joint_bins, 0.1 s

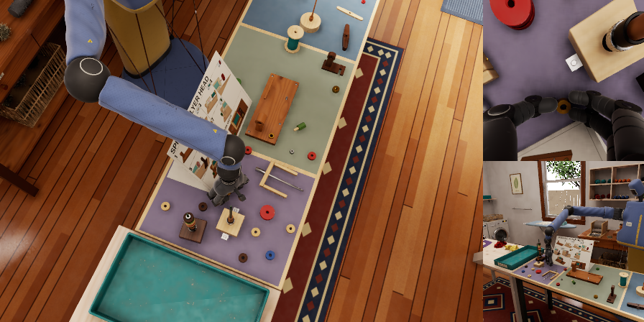R joints 102 44 -123 74 -68 14 -133, 891 -496 12, 1 0 -100, -30 -95 0, 17, tips 0 -21 158, 15 17 159, -15 19 160. Torso joints 645. Base. Camera 1157 -827 1430, -20 30 -93, 78 63 3

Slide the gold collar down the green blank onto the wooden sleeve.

132 128 129 128 124 129 129 21 128 128 128 128 128 128 128 128 128 128 128 128 128
